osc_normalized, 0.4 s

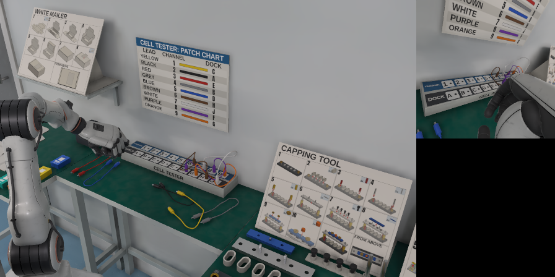R 634 84 115, 26 2 -96, 40 -91 9, 6, tips 24 47 155, 25 87 157, 9 62 105, -14 57 94, -31 55 85. Base. Camera -620 -691 983, 83 26 -49, 29 -96 -1

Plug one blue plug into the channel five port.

[0.337, 0.187, -0.240, 0.096, 0.039, -0.110, 0.91, 0.000, 0.000, 0.000, 0.000, 0.000, 0.000, 0.000, 0.000, 0.000, 0.000, 0.000, 0.000, 0.000, 0.000, 0.000, 0.000, 0.000, 0.000]
